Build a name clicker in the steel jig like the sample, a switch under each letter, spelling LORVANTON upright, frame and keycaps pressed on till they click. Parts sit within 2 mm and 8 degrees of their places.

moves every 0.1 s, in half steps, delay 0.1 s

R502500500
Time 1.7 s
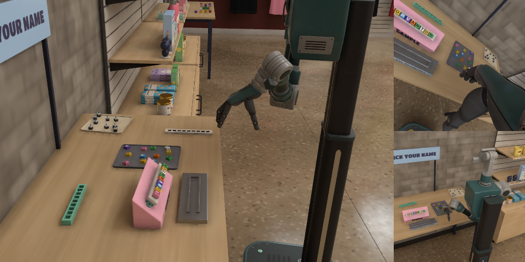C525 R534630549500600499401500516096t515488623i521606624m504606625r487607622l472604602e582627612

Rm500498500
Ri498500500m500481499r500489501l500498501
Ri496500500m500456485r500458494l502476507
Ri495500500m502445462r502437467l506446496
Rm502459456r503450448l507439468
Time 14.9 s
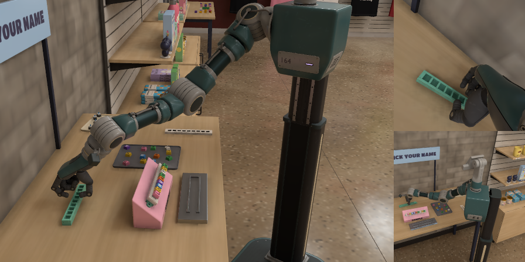C525 R417666492500600500400500496016t517525606i517569607m506544574r490540566l479539560e493611560

R502524500
R502528500
R502518500
R504508502
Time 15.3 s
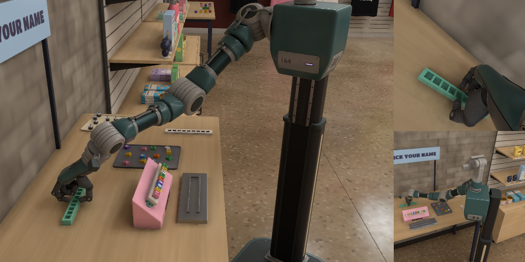C525 R417670491500600500400500496016t517525606i517569607m506544574r490540566l479539560e493611558

hold
hold
hold
R504498502500502500500t500505500i500495500
hold
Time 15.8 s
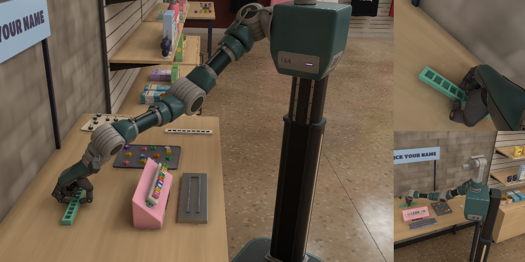C525 R417671492500600500400500496016t517526606i517568607m506544574r490540566l479539560e494611558

hold
R502498500t500499500i500499500
Rt500502498i501496498m500500499r500500499l500500499
Rt501506497i502492496m500500497r500500497l500500497
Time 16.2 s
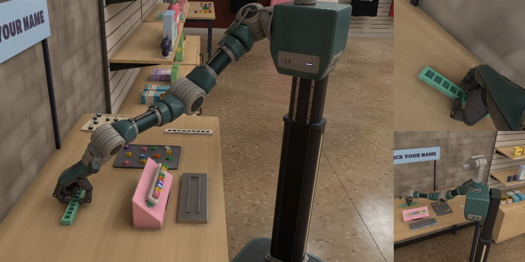C525 R417671492500600500400500497011t517528607i517565608m506543574r490540566l479539560e494610558

Rt501510496i502490495m500500497
Rm500500497r500500497l501500497
Rt501511496i501489496m500500497r500500497l501501497
R504494502m500500497r500500497
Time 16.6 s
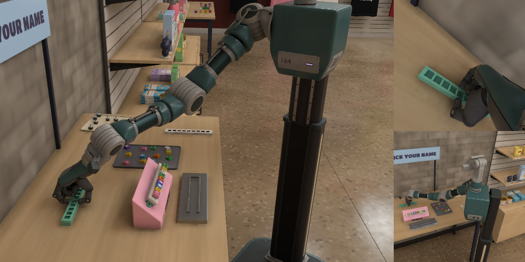C525 R417671491500600500400500497010t517529606i518564607m506544570r490540563l479539556e493610558

R504470502m500500497r500500497l500500498
R506442502500496502500m500500497r500500497l500500498
R514422503500486502500e488510531
R530422505500472500500m500500497r500501498l500501498e488518547
